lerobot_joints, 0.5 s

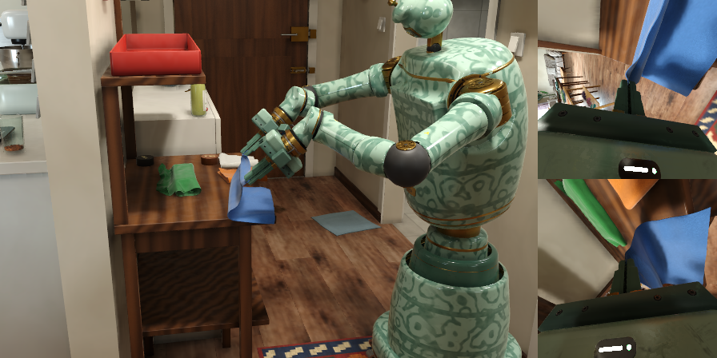R joints 83 35 -74 115 59 -99 -146, 619 -111 893, 76 8 -65, -63 35 -69, 2. L joints 86 36 -77 111 56 -88 5, 642 111 888, 76 -13 -64, -64 6 -77, 2. Torso joints 199. Base. Camera 848 1419 1324, -18 -93 -31, -98 19 0
{"right_j1.pos": 82.8, "right_j2.pos": 35.1, "right_j3.pos": -73.6, "right_j4.pos": 115.4, "right_j5.pos": 58.7, "right_j6.pos": -98.6, "right_j7.pos": -146.2, "right_grip.pos": 2, "left_j1.pos": 85.7, "left_j2.pos": 35.9, "left_j3.pos": -77.1, "left_j4.pos": 110.7, "left_j5.pos": 56.3, "left_j6.pos": -87.9, "left_j7.pos": 5.4, "left_grip.pos": 2, "t1.pos": 199.0, "forward.pos": 0.0, "left.pos": 0.0, "turn_left.pos": 0.0}

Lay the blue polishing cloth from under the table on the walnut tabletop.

{"right_j1.pos": 79.5, "right_j2.pos": 35.8, "right_j3.pos": -78.0, "right_j4.pos": 119.9, "right_j5.pos": 48.8, "right_j6.pos": -100.5, "right_j7.pos": -145.1, "right_grip.pos": 0, "left_j1.pos": 81.2, "left_j2.pos": 38.0, "left_j3.pos": -78.6, "left_j4.pos": 115.3, "left_j5.pos": 45.8, "left_j6.pos": -86.2, "left_j7.pos": 8.4, "left_grip.pos": 0, "t1.pos": 199.0, "forward.pos": 0.0, "left.pos": -0.1, "turn_left.pos": 0.0}
